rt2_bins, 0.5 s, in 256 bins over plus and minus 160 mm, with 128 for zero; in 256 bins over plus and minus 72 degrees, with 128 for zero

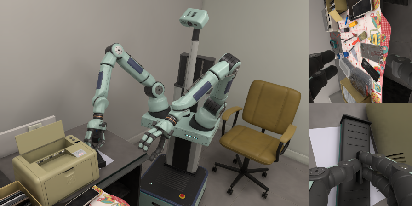R 646 -319 64, 53 23 -81, 78 -52 36, 0, tips 0 -10 175, 15 6 177, -15 10 178. L 737 72 244, 77 -22 -59, -57 16 -80, 90, tips 0 57 177, 15 -55 178, -15 -55 178. Camera 1659 482 947, -84 -36 -41, -43 90 8

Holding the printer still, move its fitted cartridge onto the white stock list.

0 128 128 126 128 128 128 255 128 122 131 128 132 130 128 134 131 128 128 128 128 128 128 105 128 128 128 128 128 128 128 128 128
